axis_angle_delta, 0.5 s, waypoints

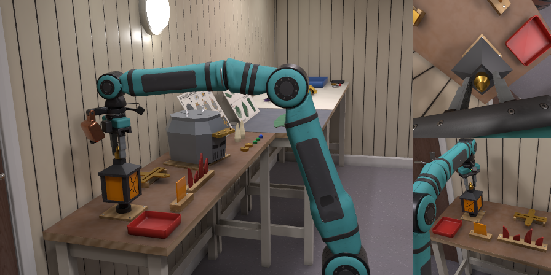R 741 251 212, 0 0 -100, -94 33 0, 40. Camera -378 1415 641, 54 -81 -24, -84 -54 -4

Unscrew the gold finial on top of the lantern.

position: 0.0 0.1 0.0; rotation: 0.00 0.00 -1.00 70.6
